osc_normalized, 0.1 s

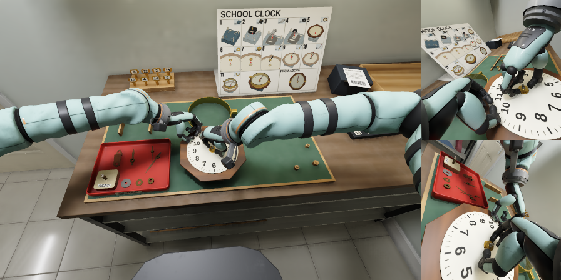R 437 -45 66, 0 -1 -100, 74 67 -1, 9, tips 14 24 90, 15 55 91, 5 37 61. L 483 4 64, -34 -36 -87, -71 70 -1, 0, tips 15 -31 90, 15 -48 91, 5 -37 62. Base. Head -5 46. Camera 148 -8 520, 58 -6 -81, -8 -100 1

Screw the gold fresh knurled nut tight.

[0.000, 0.002, 0.002, -0.003, -0.001, 0.292, 0.77, 0.000, 0.000, 0.000, 0.000, 0.000, 0.000, 0.000, 0.000, 0.000, 0.000, 0.000, 0.000, 0.000, 0.000, 0.000, 0.99, 0.000, 0.000, 0.000, 0.000, 0.000, 0.000, 0.000, 0.000, 0.000, 0.000, 0.000, 0.000, 0.000, 0.000]
